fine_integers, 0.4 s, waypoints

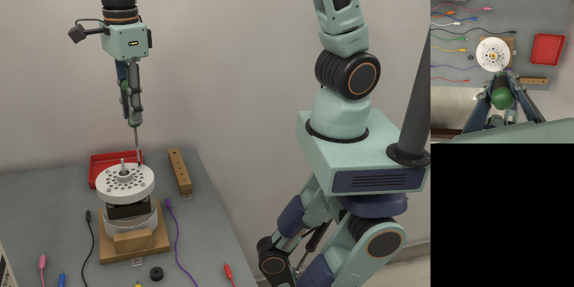R 504 74 294, 0 2 -100, 48 -88 -1, 26. Base. Camera 385 810 642, -6 -86 -51, -100 7 0
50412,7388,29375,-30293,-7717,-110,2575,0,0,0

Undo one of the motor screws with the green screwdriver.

50307,7360,29081,-23841,-20364,-74,0,14,-12,-3
